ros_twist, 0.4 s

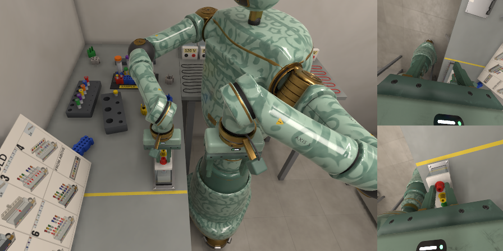R 414 102 132, 0 1 -100, 89 -45 -1, 23. L 362 332 328, -1 0 -100, 90 -43 -1, 68. Base. Camera 619 559 805, -38 -59 -72, -87 50 5

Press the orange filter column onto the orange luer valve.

right_twist: {linear: {x: 0.007, y: -0.047, z: 0.075}, angular: {x: 0.00, y: 0.01, z: 0.02}}
right_gripper: {position: 0.023}
left_twist: {linear: {x: 0.000, y: 0.000, z: 0.000}, angular: {x: 0.00, y: 0.00, z: 0.00}}
left_gripper: {position: 0.068}
cmd_vel: {linear: {x: 0.000, y: 0.000}, angular: {z: 0.000}}
